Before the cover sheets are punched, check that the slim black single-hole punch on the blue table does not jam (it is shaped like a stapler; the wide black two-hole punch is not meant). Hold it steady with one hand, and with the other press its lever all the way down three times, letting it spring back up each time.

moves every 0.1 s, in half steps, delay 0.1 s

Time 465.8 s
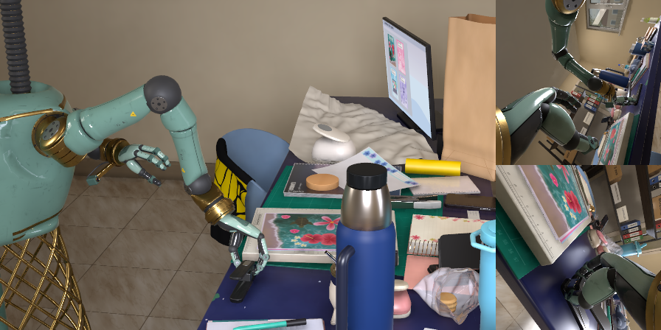C520 R496693623501593463599493486018t513522604i516554605m503553605e456602627 L447662681578555469469576557058t512496604i518425605m503425605e384653759

Rt500497500i500504500m500504500
Rt500491500i500510500m500510500
Rt500492500i501509500m500510500
Rt500495500
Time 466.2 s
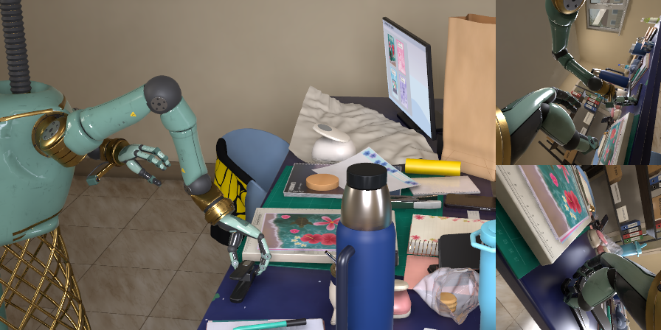C520 R496693623501593463599493486034t513516604i516562605m503562605e456602627 L447662681578555469469576557058t512496604i518425605m503425605e383653759

hold
R497496500t500497500i501504500m500504500
R494478503t500491500i501509500m500509500
R493458507e483470500
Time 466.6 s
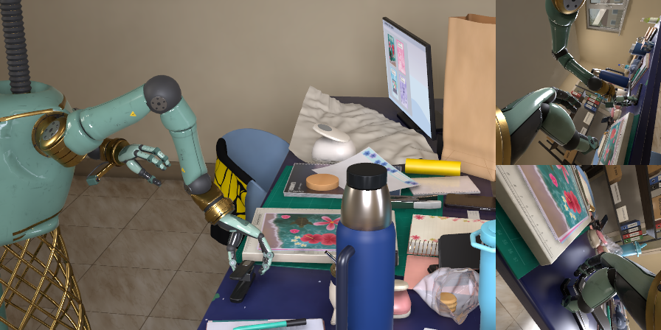C520 R496692623501593463599493486041t513513604i518566605m503566605e456602627 L447662681578555469469576557058t512496604i518425605m503425605e383653759

R486440511
R475430514i500502500
R465428516
R459432516
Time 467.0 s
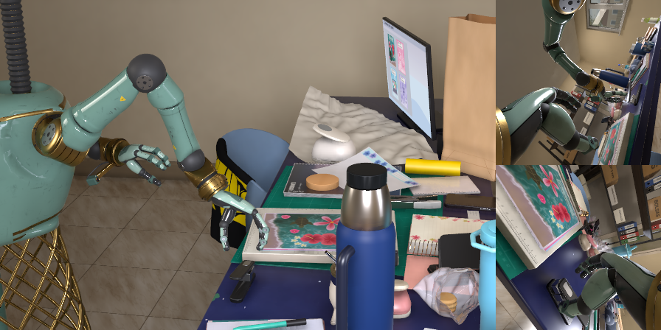C520 R491677626501593463599493486055t513505604i518573605m503573605e447588628 L447662681578555469469576557058t512496604i518425605m503425605e383653759

R459448513
R465464510
R477482506
hold
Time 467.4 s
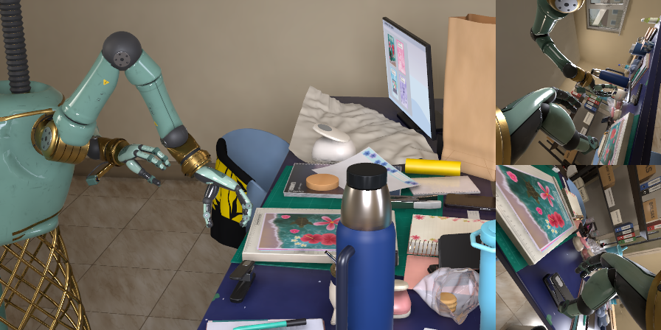C520 R484668629501593463599493486055t513505604i518573605m503573605e438581630 L447662681578555469469576557058t512496604i518425605m503425605e384653759

R497500500
hold
hold
hold
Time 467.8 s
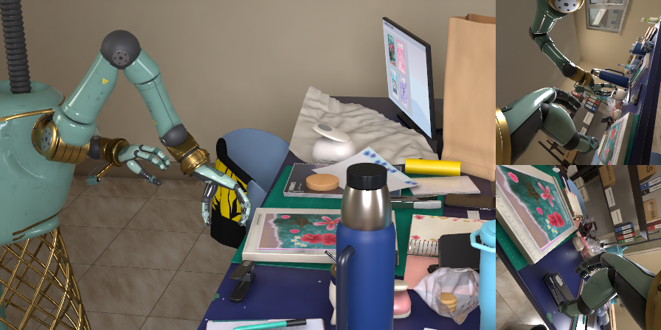C520 R484668629501593463599493486055t513505604i518573605m503573605e438581630 L447662681578555469469576557058t512496604i518425605m503425605e384653759

hold
hold
hold
hold
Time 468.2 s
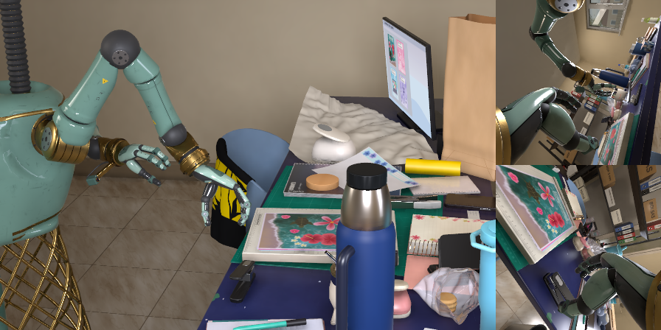C520 R484668629501593463599493486055t513505604i518573605m503573605e438581630 L447662681578555469469576557058t512496604i518425605m503425605e384653759

hold
hold
hold
hold
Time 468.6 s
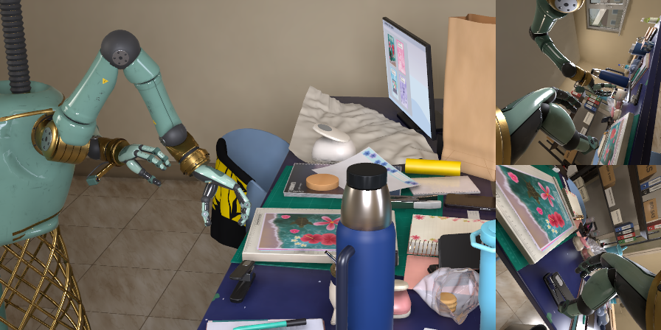C520 R484668629501593463599493486055t513505604i518573605m503573605e438581630 L447662681578555469469576557058t512496604i518425605m503425605e384653759

done
